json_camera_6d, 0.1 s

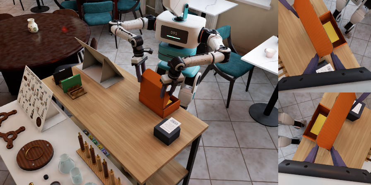R 19 -94 1586, 12 86 50, -50 49 -71, 50. L 165 15 1457, -16 66 74, 92 -17 35, 50. Base. Camera 1943, 1 -77 -64
{"right": {"position": [0.019, -0.094, 1.586], "rotation": [0.856, 0.169, -0.488, -0.503, 0.487, -0.714], "gripper": 0.050}, "left": {"position": [0.165, 0.015, 1.457], "rotation": [-0.355, -0.736, 0.577, 0.921, -0.170, 0.349], "gripper": 0.050}, "base": [0.000, 0.000, 0.000]}

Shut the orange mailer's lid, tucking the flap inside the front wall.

{"right": {"position": [0.034, -0.090, 1.604], "rotation": [0.886, 0.191, -0.423, -0.464, 0.366, -0.807], "gripper": 0.050}, "left": {"position": [0.180, 0.018, 1.475], "rotation": [-0.319, -0.708, 0.630, 0.908, -0.037, 0.418], "gripper": 0.050}, "base": [0.000, 0.000, 0.000]}
